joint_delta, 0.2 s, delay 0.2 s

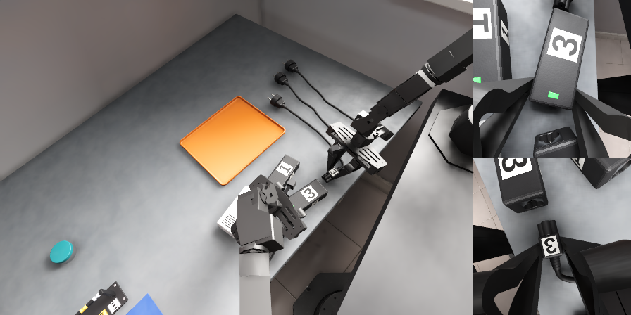R joints 37 10 137 51 17 102, 314 -225 12, 17 40 -90, 92 -39 0, 23. L joints 54 57 49 28 62 111, 357 -83 17, -19 -44 -87, -93 38 1, 45. Camera 266 140 660, 38 -35 -85, -81 -57 -13

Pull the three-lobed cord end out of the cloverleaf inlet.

R496498508560491425516 L500501505498497507516
